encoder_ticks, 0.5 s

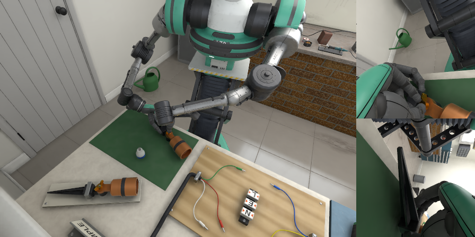R joints -1 41 -12 103 100 -79 -152, 362 -152 845, 48 63 -61, -79 61 0, 27, tips 15 24 124, 24 66 125, 7 67 125, -10 43 56, -22 42 51. L joints 72 -5 -85 53 105 -90 -103, 390 -119 889, 1 0 -100, 93 36 1, 0, tips 17 -37 123, 16 -56 125, 7 -44 65, -10 -40 58, -21 -40 52. Torso joints 315. Base. Camera 857 70 1481, -66 -21 -72, -33 94 3
2036,2515,1915,3215,3182,1144,321,27,15,24,124,24,66,125,7,67,125,-10,43,56,-22,42,51,2872,1994,1080,2653,3246,1022,875,0,17,-37,123,16,-56,125,7,-44,65,-10,-40,58,-21,-40,52,315,0,0,2048

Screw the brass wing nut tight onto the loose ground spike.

2036,2514,1913,3210,3179,1143,319,12,22,66,105,21,47,118,5,47,116,-10,43,55,-22,42,51,2847,2186,1094,2950,3162,1302,1373,21,15,-21,124,15,-72,126,6,-45,70,-10,-39,61,-22,-39,56,314,0,0,2048
